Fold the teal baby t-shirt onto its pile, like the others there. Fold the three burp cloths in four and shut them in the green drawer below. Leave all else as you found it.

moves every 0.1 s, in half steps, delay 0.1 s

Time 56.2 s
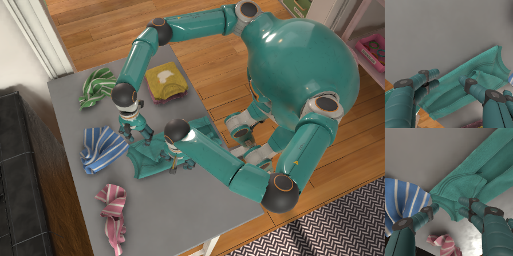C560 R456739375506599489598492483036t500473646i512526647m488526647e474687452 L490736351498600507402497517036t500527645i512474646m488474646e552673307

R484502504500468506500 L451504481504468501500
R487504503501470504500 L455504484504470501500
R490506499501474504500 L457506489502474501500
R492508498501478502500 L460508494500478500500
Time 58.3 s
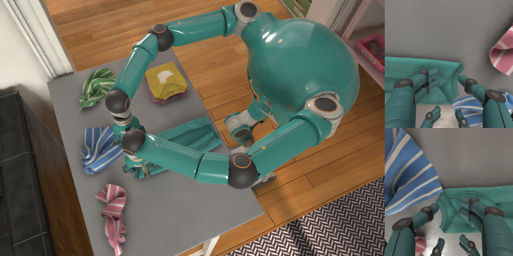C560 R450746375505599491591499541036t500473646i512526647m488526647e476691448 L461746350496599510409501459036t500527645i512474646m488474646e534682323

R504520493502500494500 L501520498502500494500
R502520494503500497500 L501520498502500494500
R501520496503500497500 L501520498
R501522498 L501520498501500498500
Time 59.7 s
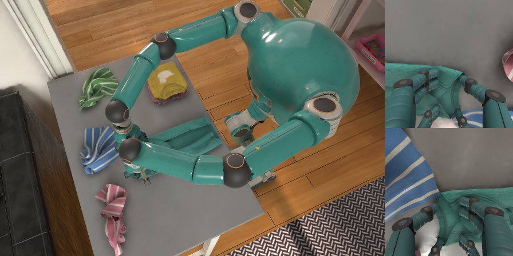C560 R451755373509599493591494541034t500474646i512525646m488525646e477695445 L461755349501599512409506459034t500526645i512475646m488475646e532687325

R505506503t500505500m500495500 L505504503t500495500e503496497
R505506503t500505500i500496500m500495500 L506504502t500495500i500505500m500505500e503492497
R505506503t500505500i500496500m500495500 L506504502t500495500
R505506503t500505500i500496501m500495500 L506504502t500495500i500504500m500505500
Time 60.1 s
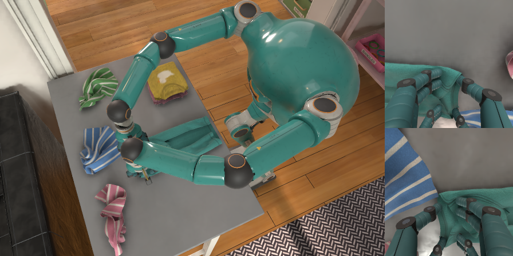C560 R453755374509599493591494541020t500481645i512519646m488518646e477696446 L463755350501599512409506459021t500519645i512481646m488482646e533686325

R505506503t500505500i500497501m500495500 L508504502t500495500i500504500m500505500
R505506503t500505500i500497501m500495500 L506504502t500495500i500504500m500505500
R505506503t500505500i500496501m500495500 L506504502t500495500i500504501m500505500
R505506503t500505500i500497501m500495500 L506504502t500495500i500504501m500505500
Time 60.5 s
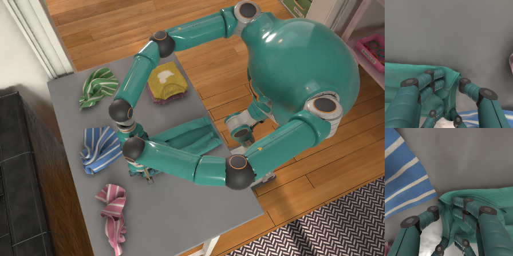C560 R454755374509599493591494541010t500486646i512514646m488513646e476696447 L464755351501599512409506459012t500515646i512485646m488486647e533685324

R505506503t500505500i500496501m500495500 L506504502t500495500i500504501m500505500
R503506503t500506500i500496501m500495500 L506506502t500494500i500505500m500506500
R504506501t500506499i500496500m500495500 L506506502t500494500i500505500m500506500
R504508501t500503499i500495500m500494500 L506506502i500505500m500506499
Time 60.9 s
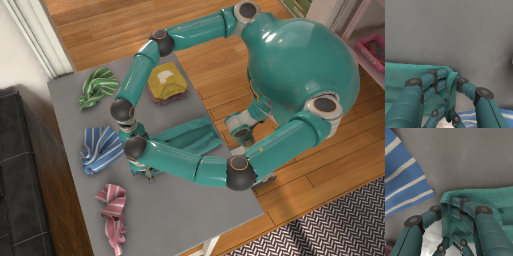C560 R455755375509599493591494541003t500489647i512510647m488509647e476696448 L465755351501599512409506459004t500511647i512490647m488491647e534685323

Ri500495500m500494499 Lt500498499i500505500m500507499
Ri500498500m500493499 Li500506500m500507499
Rt500505498m500497499 Li500506499m500507499
Rt500514494i500493497m500491496 Lt500496498i500502499m500504499
Rt500523488i500486493m500484491 Lt500486494i500508496m500509495
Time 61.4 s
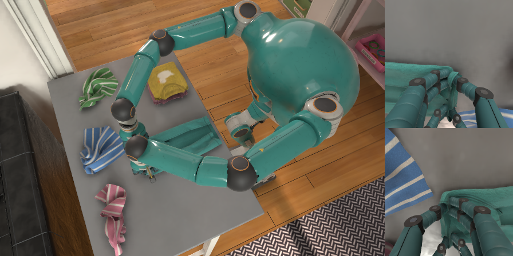C560 R455755375509599493591494541000t500489646i512507646m488505647e476696449 L465755352501599512409506459000t500511646i512494647m488495647e534685322

Rt500529484i500481491m500480489 Lt500477489i500515493m500516492
Lt500472484i500520490m500521488
Rt500526485
Lm500520489
R499506502
R499500502 L502500499500500500500
R501492504 L504492499
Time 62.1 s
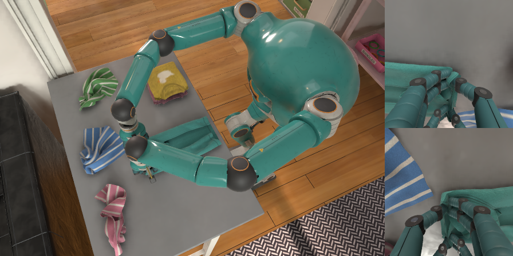C560 R455755375509599493591494541000t500491646i512507646m488504646e476696449 L465755352501599512409506459000t500509646i512496646m488496647e534685322

R507480506 L510480503499500502500
R511468507498500501500e493476519 L513468506499500504500
R514460508497500503500 L517460507497500503500i500517491
R518458509498502506500 L521458508497500503500
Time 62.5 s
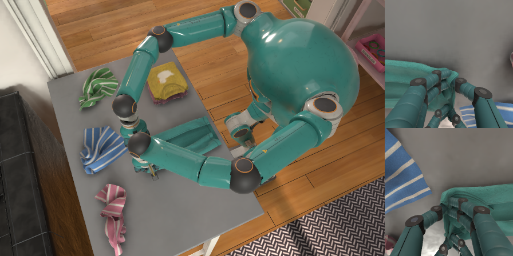C560 R457749376508599492591496541000t500491646i512507646m488504646e474692452 L468749353499599511409504459000t500508645i512496646m488496646e537681320

R522462510498500506500 L525462509499500504500
R526462513497500503500 L526462511499500504500
R529464514497500503500 L528466512497500503500
R531468514499500504500 L531468514497500505500
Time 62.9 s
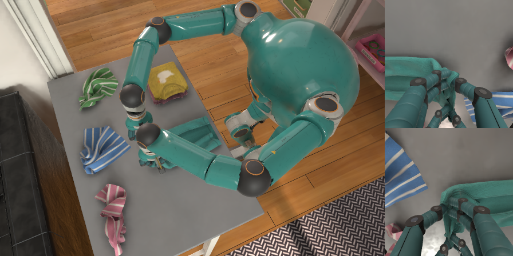C560 R463741379504599490591500541000t500491646i512507646m488504646e473688458 L473741355496599509409500459000t500508645i512496646m488496646e541675316

R533474515499500504500 L533474515498500506500
R535480516499500504500 L536480514499500504500
R537482518497500505500 L539482517499500504500
R539484518497500505500 L540484519497500503500
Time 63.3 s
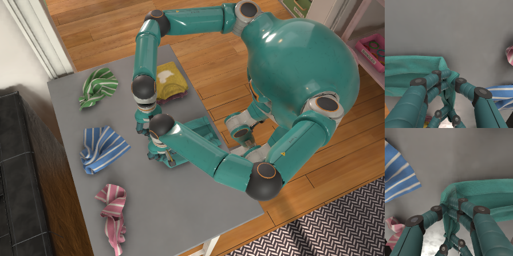C560 R470736382500599489591505541000t500491646i512506646m488504646e472685463 L481736358491599508409495459000t500508645i512496646m488496646e546671312

R540488519499500504500e498482522 L542488519497500505500
R542490519499500504500e499484520 L543492518498500506500
R542494519498500506500 L543496518499500504500
R542500519498500506500 L543500518497500503500
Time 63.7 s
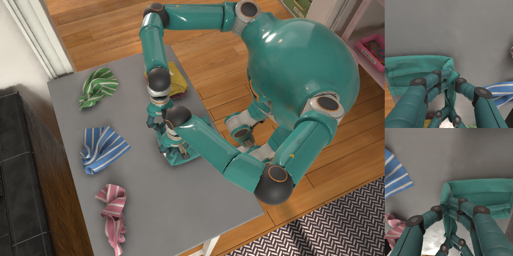C560 R479734386496599487591509541000t500491646i512506646m488504646e472682467 L490734363487599506409491459000t500508645i512496646m488496646e551668309

R542506519497500503500 L542504519497500503500
R542508519497500503500 L541508517498500506500e516486494
R540512519499500504500 L541510517498500506500e514488495
R540514519498500506500 L541512517498500506500
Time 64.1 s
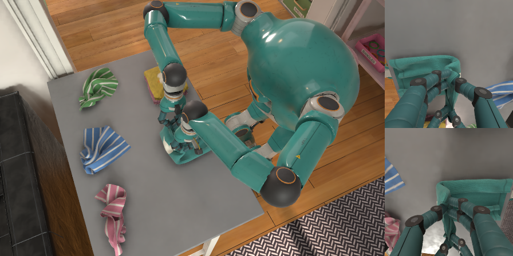C560 R488735390492599485590513541000t500491646i512506646m488504646e471683470 L499735367483598504410486460000t500508645i512496646m488496646e554666307

R540516519497500505500 L541516517498500506500
R539518518497500505500 L539520517497500505500
R535522516498500506500 L535522516497500505500
R533526515498500508500 L535526516497500505500
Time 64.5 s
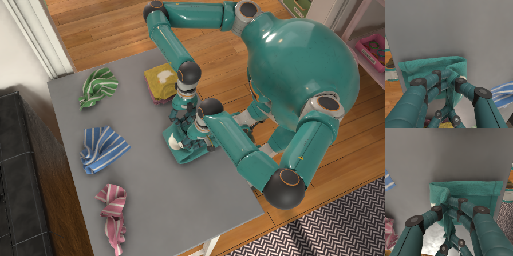C560 R497739394488598483590518540000t500491646i512506646m488504646e471684471 L507739370479598502410481460000t500508645i512496646m488496646e555667306

R533530515496500507500 L533532515496500507500
R531534514496500507500 L531534514498500508500
R526532513496500507500e499508496 L526532513498500508500
R522530512498500508500e501510490 L522530510496500507500
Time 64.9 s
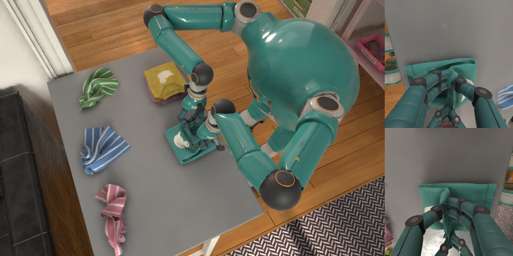C560 R503747397481596480588525539000t500491646i512506646m488504646e471687470 L514747374473596500412475460000t500508645i512496646m488496646e554670307

R514524508498500506500e500512492 L515524506497500505500
R511518505 L510518503
L506510502499500502500
hold
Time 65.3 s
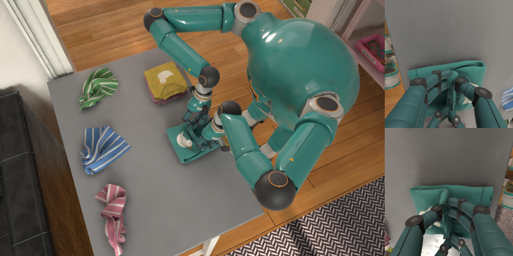C560 R505750398480596480588527539000t500491646i512506646m488504646e471689468 L516750374471596499412472461000t500508645i512496646m488496646e552672307

hold
hold
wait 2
Rt500522487i500486493m500485492 L500498500501500498500t500479488i500513493m500515492
R500498500501500496500t500504495i500502498m500502498 L500496500501500496500t500497496i500496499m500498498
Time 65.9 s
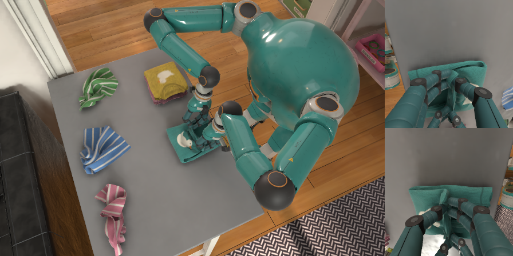C560 R505750398480596480588527539000t500490646i512506646m488504646e471689468 L516750375471596499412473461000t500508645i512496646m488496646e552672307

R498496499502500492500t500483499i500520501m500519500 L499496498504500493500t500518500i500480501m500478501
R498494499504500493500t500476500i500526501m500526501 L499496498504500491500t500524500i500474501m500472500
R498494499504500491500t500474501i500525501m500526501 L498494499505500489500t500525501i500475501m500475500
R498494499505500489500t500487500i500512500m500515500 L498492499505500489500t500513500i500485500m500486500e503488503
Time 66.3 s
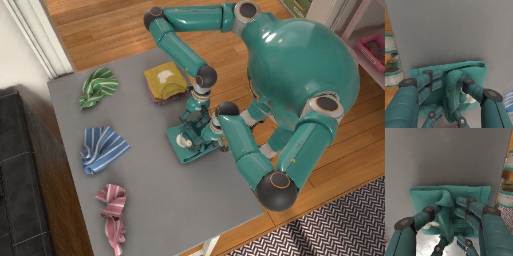C560 R505749398485597482589521540042t500469645i512529646m488527647e471688469 L515749374477597502411479460040t500530645i512473647m488472646e553671307

R496494499506500487500t500497500i500504500m500506500 L498494499506500487500i500494500m500495500
R496494499506500485500 L496494499506500485500
R497494497509500482500 L496494499507500481500
R497494497509500480500 L496492499509500480500t500499500
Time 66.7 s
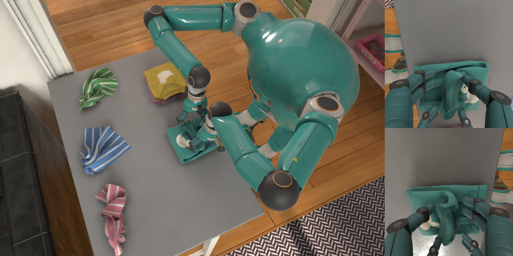C560 R505747398496599487591509541050t500466645i512533646m488533647e471688471 L515747374488599506409491459050t500535645i512467647m488467646e553670307

R496494499509500480500 L496494499509500480500
R494496498509500480500 L494496498509500480500
R494498498510500478500 L496498499510500478500
R496500499509500480500 L497500497510500478500
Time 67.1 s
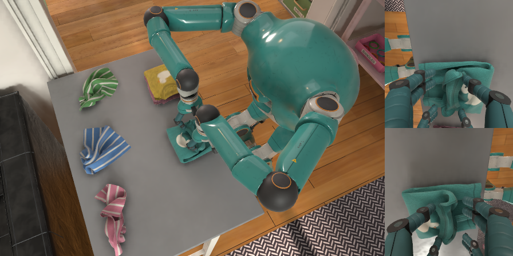C560 R504746398512599494591491541050t500466645i512533646m488533647e471690471 L515746374503599513409509459050t500534645i512467647m488467646e553672306

R498502499509500480500 L496500499509500480500
R498502499509500480500 L496502499507500481500
R496502499507500481500 L498502499507500483500
R497502497506500485500 L499502498507500483500
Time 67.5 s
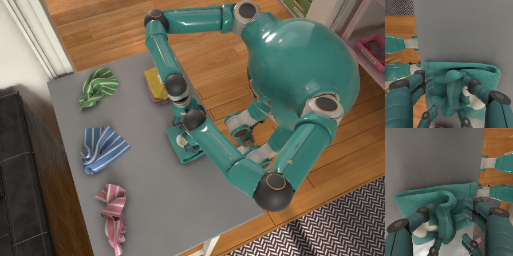C560 R504746398527596500588475540050t500466645i512533646m488533647e471692470 L514746374517597519411524460050t500534645i512467647m488467646e551675307

R498502499505500489500 L498502499506500487500
R500500500504500493500 L500502500504500493500
L500500500
R500500500
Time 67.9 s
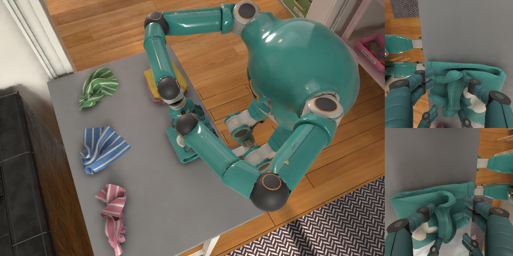C560 R504747398532595503587469539050t500466645i512533646m488533647e471694469 L514747374523595522413531461050t500534645i512467647m488467646e550676308

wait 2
R502504501 L501502502
R505506503 L505504503
R511506505 L511506507
R515504506 L514506508
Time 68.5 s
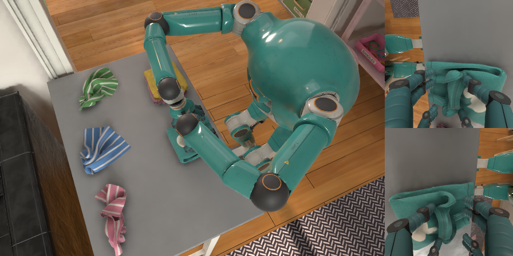C560 R504747398532595503587469539050t500466645i512533646m488533647e471694469 L515747374523595522413530461050t500534645i512467647m488467646e550677308

R516502508 L516502508
R518500509e499492504 L518500509e502490499
R520498509 L518498509
R520496509 L520498509
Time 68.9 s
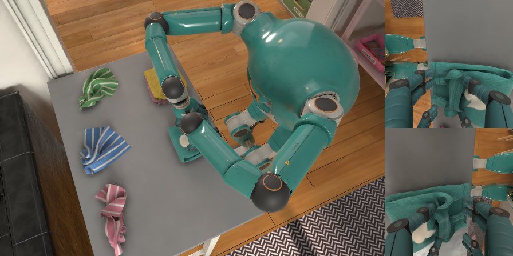C560 R509748400532595503587469539050t500466645i512533646m488533647e471693470 L519748376523595522413530461050t500534645i512467647m488467646e550675307

R519498507 L521498508
R519498507 L520498509
R519498507 L518498509
R520498509 L518498509
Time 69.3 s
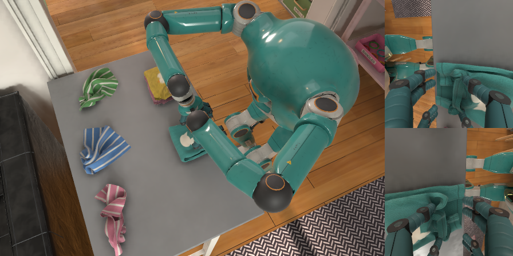C560 R513747402532595503587469539050t500466645i512533646m488533647e471693471 L523747378523595522413530461050t500534645i512467647m488467646e551675307

R520500509 L519500507
R520500509 L521500508
R518502509 L519502507
R519502507 L518502509
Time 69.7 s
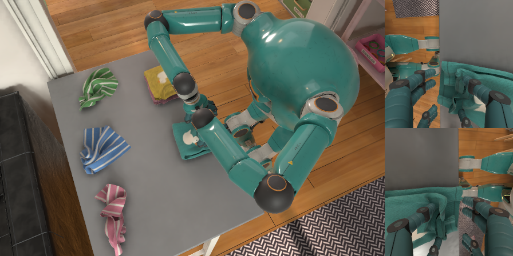C560 R517747403532595503587469539050t500466645i512533646m488533647e471694471 L527747380523595522413530461050t500534645i512467647m488467646e552675306

R517502507 L516502508
R517502507 L516502508
R511502505 L511502505
R507502504 L508502502
